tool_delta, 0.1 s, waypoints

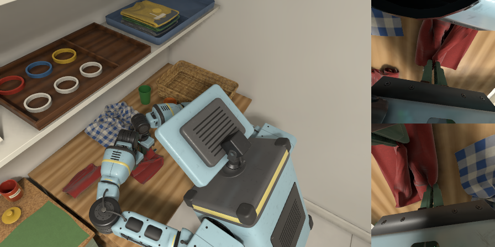R -138 1038 736, 1 100 -1, -83 1 56, 4. L -175 1014 635, 0 100 0, 82 0 -57, 7. Base. Camera 1867, 5 74 67, 100 -7 0

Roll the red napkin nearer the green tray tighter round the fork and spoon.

R500499502500500501510 L500501500500500500501 B500499500
